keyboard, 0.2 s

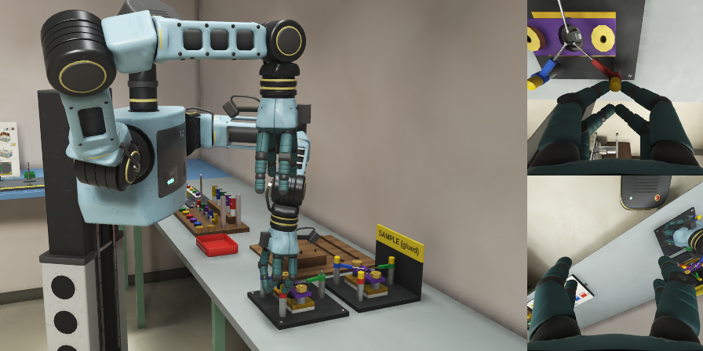R 24 185 892, 0 100 0, 16 0 99, 112, tips 19 -66 131, 19 66 131, -19 66 131, -19 -66 131. L 28 479 1130, -12 99 -3, 38 2 -92, 10, tips 18 13 131, 19 -13 131, -19 -7 129, -19 7 129. Base. Camera 566, 0 20 98, 100 -1 0

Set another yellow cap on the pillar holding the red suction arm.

L> z2 thumb 0 6 1 index 0 -10 2 middle 0 -4 1 ring 0 4 1
